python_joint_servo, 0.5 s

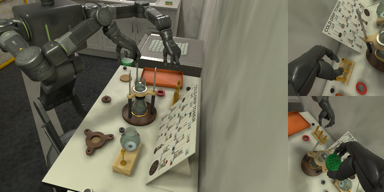R joints 87 7 -69 98 -114 83 -139, 415 125 345, -2 0 -100, 69 73 -1, 52, tips 18 14 125, 24 81 125, 3 80 125, -10 40 66, -21 39 60. L joints 86 77 -84 105 80 -56 16, 479 372 251, 0 0 -100, -97 26 0, 29, tips 23 -34 124, 22 -68 126, 4 -88 126, -10 -40 66, -21 -39 60. Torso joints 381. Base. Camera 1048 -465 803, -52 60 -61, 73 68 4
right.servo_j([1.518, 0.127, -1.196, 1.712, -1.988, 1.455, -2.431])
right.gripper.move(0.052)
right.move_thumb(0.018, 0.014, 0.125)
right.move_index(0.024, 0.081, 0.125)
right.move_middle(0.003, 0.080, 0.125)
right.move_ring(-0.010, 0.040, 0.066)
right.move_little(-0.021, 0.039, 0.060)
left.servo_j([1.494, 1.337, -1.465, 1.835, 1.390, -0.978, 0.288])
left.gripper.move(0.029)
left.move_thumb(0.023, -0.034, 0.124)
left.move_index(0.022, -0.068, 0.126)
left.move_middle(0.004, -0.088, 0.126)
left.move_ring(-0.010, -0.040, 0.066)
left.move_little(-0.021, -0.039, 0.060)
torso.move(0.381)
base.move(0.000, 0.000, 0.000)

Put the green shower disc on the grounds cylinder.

right.servo_j([1.391, 0.012, -1.295, 1.464, -2.057, 1.231, -2.694])
right.gripper.move(0.037)
right.move_thumb(0.018, 0.021, 0.125)
right.move_index(0.024, 0.078, 0.125)
right.move_middle(0.003, 0.077, 0.124)
left.servo_j([1.494, 1.337, -1.465, 1.838, 1.388, -0.977, 0.290])
left.gripper.move(0.030)
left.move_index(0.022, -0.068, 0.125)
left.move_middle(0.004, -0.089, 0.126)
left.move_little(-0.022, -0.039, 0.060)
